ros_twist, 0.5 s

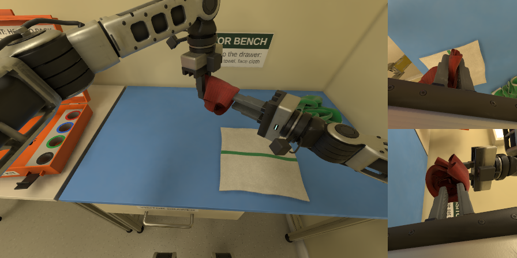R 432 -112 1048, 65 76 -4, -8 12 99, 18. L 504 -30 1027, -6 -8 -99, 76 -65 0, 13. Base. Head 0 48. Camera 119 0 1294, 67 0 -74, 0 -100 0

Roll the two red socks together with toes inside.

right_twist: {linear: {x: -0.040, y: -0.047, z: 0.003}, angular: {x: 0.00, y: 0.00, z: 0.00}}
right_gripper: {position: 0.018}
left_twist: {linear: {x: 0.000, y: 0.000, z: 0.000}, angular: {x: 0.00, y: 0.00, z: 0.00}}
left_gripper: {position: 0.008}
cmd_vel: {linear: {x: 0.000, y: 0.000}, angular: {z: 0.000}}
head: {pan: 0.00, tilt: 0.00}
